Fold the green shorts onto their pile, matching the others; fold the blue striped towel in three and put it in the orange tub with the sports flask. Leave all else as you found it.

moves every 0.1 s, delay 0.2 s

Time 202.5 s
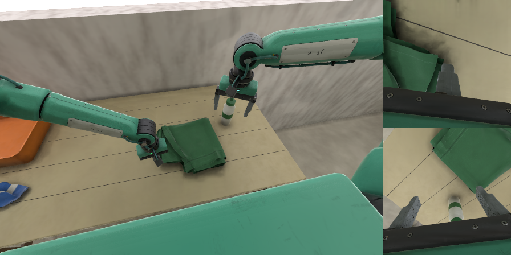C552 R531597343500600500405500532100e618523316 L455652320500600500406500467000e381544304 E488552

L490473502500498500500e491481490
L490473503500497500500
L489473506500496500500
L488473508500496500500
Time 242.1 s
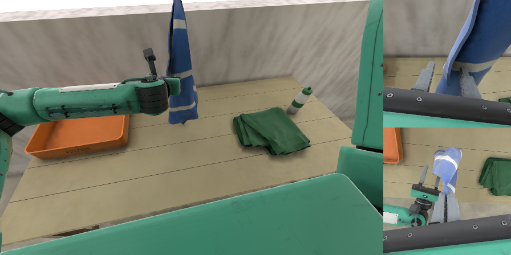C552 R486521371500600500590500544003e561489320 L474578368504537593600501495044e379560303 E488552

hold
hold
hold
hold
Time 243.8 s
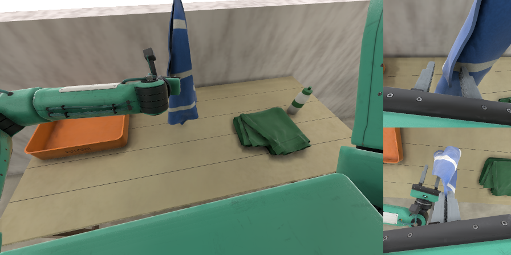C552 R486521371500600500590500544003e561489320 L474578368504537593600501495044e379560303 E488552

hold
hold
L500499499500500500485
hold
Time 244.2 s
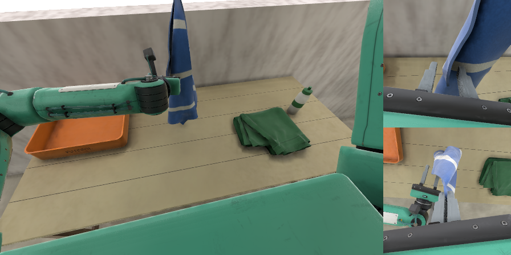C552 R486521371500600500590500544003e561489320 L474578368504537593600501495036e379560303 E488552

L499499499500500500487
hold
L499499498500500500495
hold
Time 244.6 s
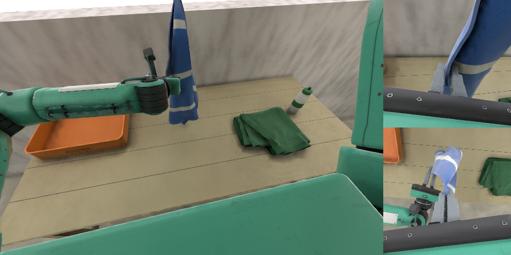C552 R486521371500600500590500544003e561489320 L473578368504538593600501495006e379560303 E488552

hold
L500499499
hold
hold
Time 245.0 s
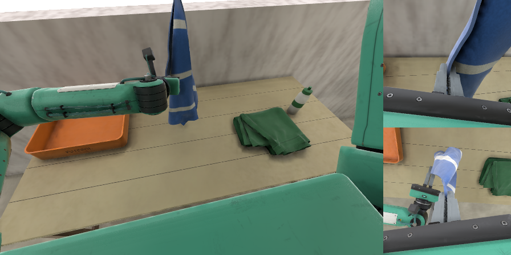C552 R486521371500600500590500544003e561489320 L473578368504538593600501495003e379560303 E488552

hold
hold
hold
hold
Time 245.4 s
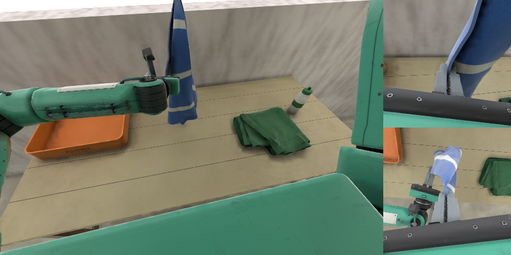C552 R486521371500600500590500544003e561489320 L473578368504538593600501495003e379560303 E488552

hold
hold
hold
hold
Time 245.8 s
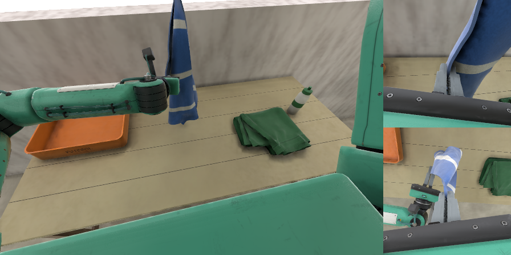C552 R486521371500600500590500544003e561489320 L473578368504538593600501495003e379560303 E488552

hold
hold
hold
hold
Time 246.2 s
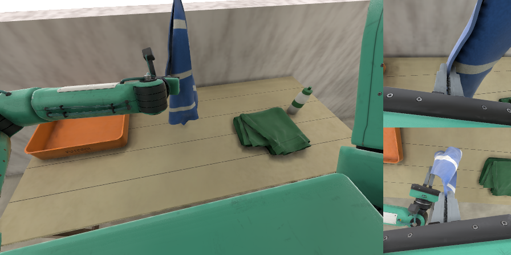C552 R486521371500600500590500544003e561489320 L473578368504538593600501495003e379560303 E488552

hold
hold
hold
hold
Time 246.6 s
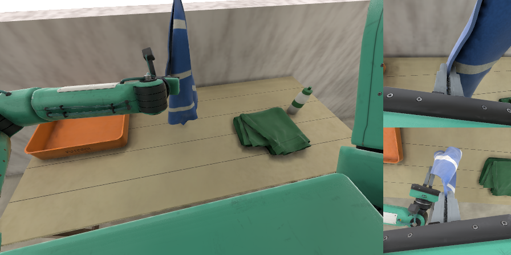C552 R486521371500600500590500544003e561489320 L473578368504538593600501495003e379560303 E488552

hold
R501501499500498500500 L496499499497501500500
R501502500500495500500 L492498499493502501500
R501504501500493501500 L488497499489502501500
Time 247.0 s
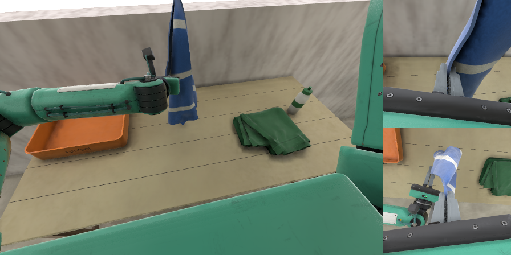C552 R486521371500600500590500544003e561489320 L473578368504538592600501495003e378559303 E488552

R502505502500492501500 L486496499487503501500
R503505503501492500500 L485495499486504502500
R503505503501492500500e498504502 L486495499486504502500e489484491
R503505503500491500500e497506503 L487494499486503501500
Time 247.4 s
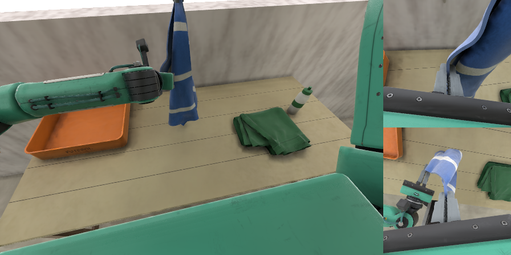C552 R486523372500600499585501552003e562490321 L468578368506551586600501492003e374556300 E488552

R504504504500491500500 L488493500486503501500
R504504505500491500500 L489493501486503502500
R504504505500491500500 L489493501486504502500
R504503505501491500500 L491492501486504502500
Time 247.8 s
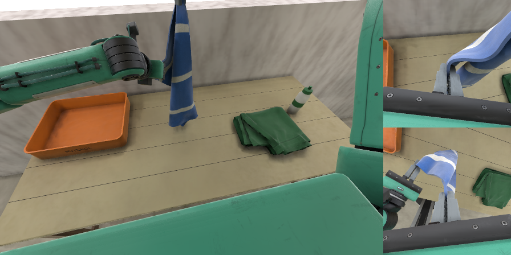C552 R488525374500600500578500562003e563491322 L462575369509567574599501487003e370549297 E488552

R505502505502490500500 L492491501487505502500
R506501506503490500500 L493490502490507505500
R506501508504490500500 L493489504492509507500
R507501509505489500500 L494488505493510508500
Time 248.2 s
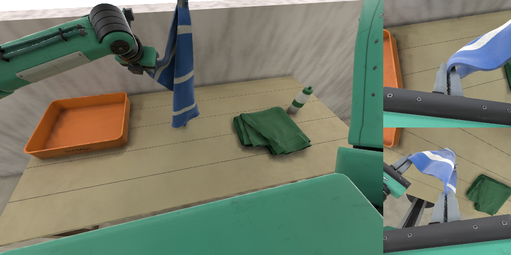C552 R490527377500600501568499574003e564494323 L458571370511582556598501480003e371544297 E488552

R508501510506489500500 L494487506494510508500
R509501510506489500500 L494487506494510509500
R509501510506489499500 L494486507494510509500
R509501511506489499500 L494486507493510508500
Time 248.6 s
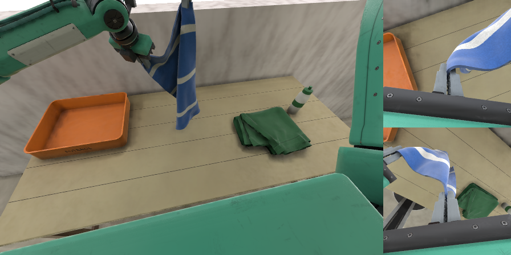C552 R492528382499600509556493583003e568495324 L455566372508588546593509465003e374539298 E488552

R508500512506489500500 L493485507493510508500
R508500512506489500500 L494484508494511508500
R507500511506489500500 L494484508494511509500e516485506
R506500511506489499500 L495484508494510509500
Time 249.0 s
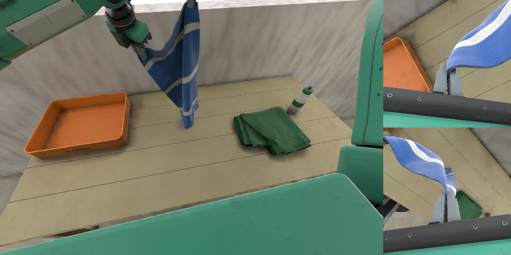C552 R496529386498599516543486589003e570496324 L452561375504593537586515452003e378535300 E488552

R506499511506490499500 L495484508495510508500
R505500510505490499500 L495484508497511508500
R503500510505490499500 L494483509499511508500
R502500510506490498500 L495482510501512507500
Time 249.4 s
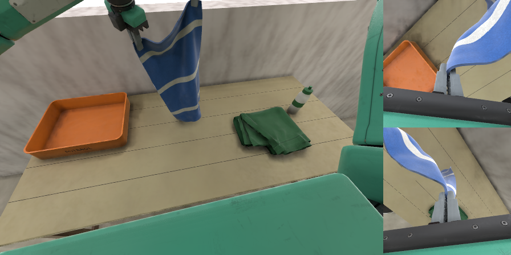C552 R498529392496597524529478593003e573497325 L450555379498596529576520438003e385529303 E488552

R502499509506491498500 L495483510503512506500
R502499509506491498500 L495482511504513506500
R502499510506491497500 L496481511505513506500
R502499510506490497500e499501501 L496481511505513506500
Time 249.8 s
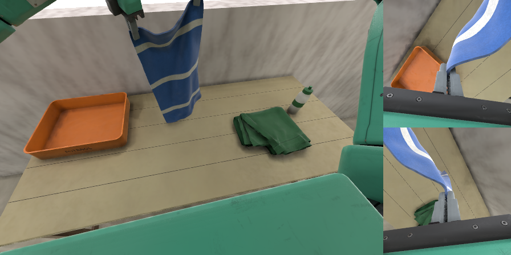C552 R499529397495595530515471594003e575499325 L448548384493595530561528426003e389524304 E488552

R502500510506490498500 L496481511504513506500
R501499509506491498500 L497481511504513506500
R501500510506491497500 L497480511505513506500
R500499510506491497500 L496480511505513506500
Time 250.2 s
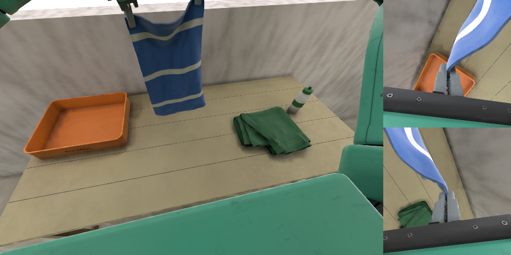C552 R500529401493593537501463593003e576499325 L446540389491593537544537418003e392521304 E488552

R499499509506491498500 L496481510504512506500e508491500
R499499507505493498500 L498484508503510505500e508492500
R500499504504495499500 L499488505502507503500
R500498502502497499500 L500493502502504502500
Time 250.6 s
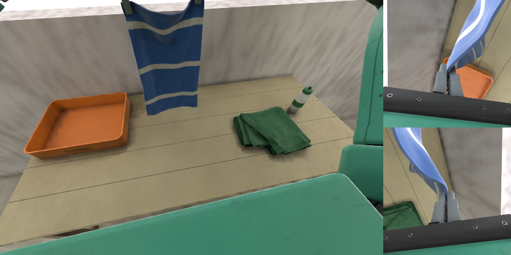C552 R500530407491589544486455588003e577501326 L445532395490589544522545414003e395516303 E488552

hold
R499499498
hold
hold
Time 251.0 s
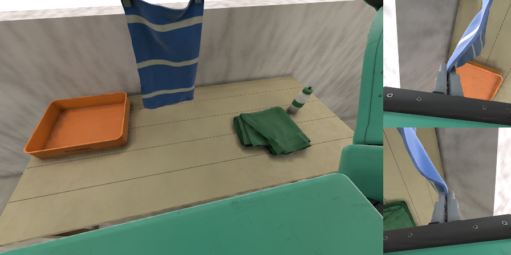C552 R500530408491588546482453586003e577501326 L445529397490588547517548414003e395516303 E488552

hold
hold
hold
R499499499
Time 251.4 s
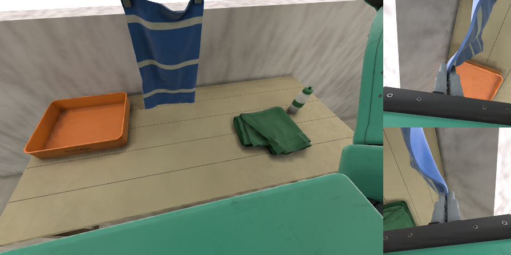C552 R500530408491588546482453586003e577501326 L445529397491588547517548414003e395516303 E488552

R498499499 L498499498
R498499498
hold
hold
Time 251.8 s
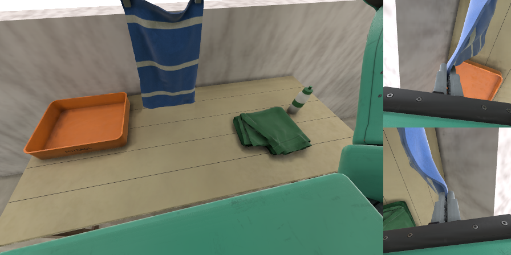C552 R500530408491588546483453587003e577501326 L444529397490588547517548414003e395516303 E488552

hold
hold
hold
hold
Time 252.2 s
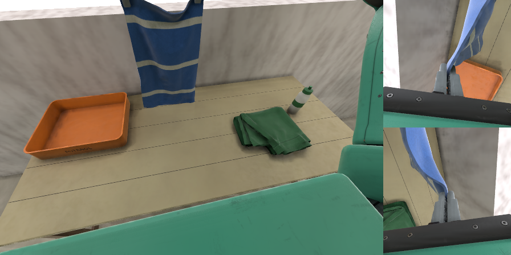C552 R500530408491588546483453587003e577501326 L444530396491588547517548414003e394516303 E488552

hold
hold
hold
hold
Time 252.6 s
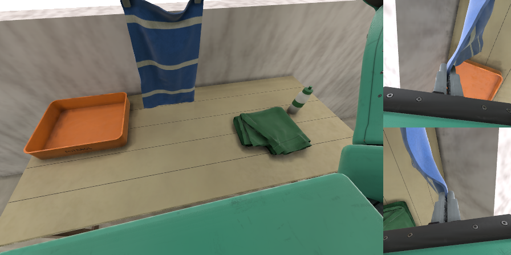C552 R500530408491588546483453587003e577501326 L444530397491588547517548414003e395516303 E488552

hold
hold
hold
hold
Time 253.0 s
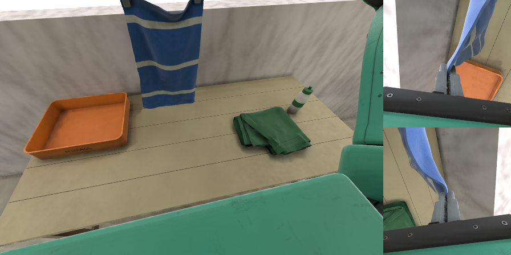C552 R500530408491588546483453587003e577501326 L444530396491588547517548414003e395516303 E488552

hold
hold
hold
hold
